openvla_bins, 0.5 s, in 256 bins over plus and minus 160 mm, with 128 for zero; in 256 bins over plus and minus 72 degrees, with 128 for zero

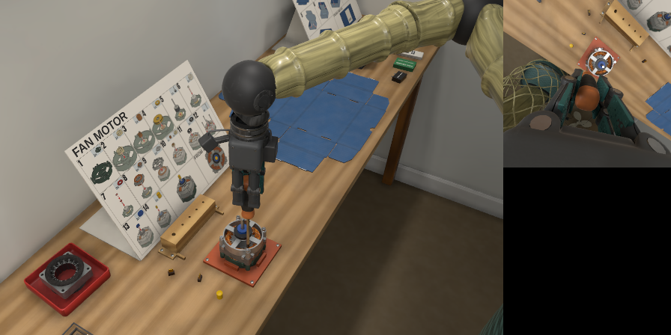R -6 45 936, -1 74 68, 20 -66 72, 27. Camera 921, 0 -74 -68

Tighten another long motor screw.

127 132 131 128 127 127 1
